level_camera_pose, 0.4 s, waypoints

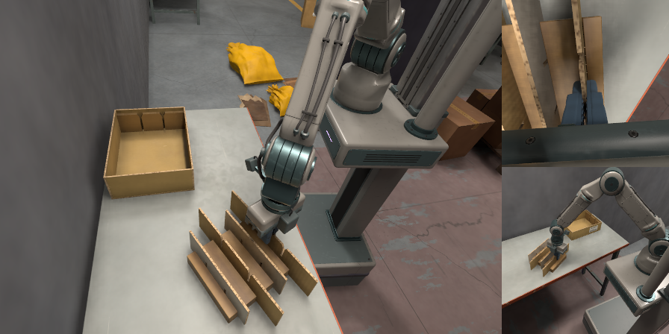R 93 520 321, 0 100 0, 78 0 63, 3. Base. Camera 576, 8 70 71, 99 -11 0
R523630330500600500578500563003 B500500500

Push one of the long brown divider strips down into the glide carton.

R523613331500600500578500563000
